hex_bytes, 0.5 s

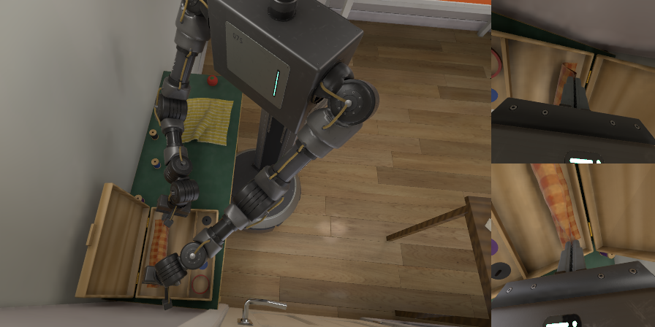R -266 1061 265, -46 87 -19, -89 -46 8, 2. L -274 1059 45, -42 90 -10, -91 -42 5, 2. Base. Camera 1155, 3 91 42, 100 -3 0

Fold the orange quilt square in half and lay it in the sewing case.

7B14598E98F47027DAF4C7DD46191A89A7727F5FFE800800800
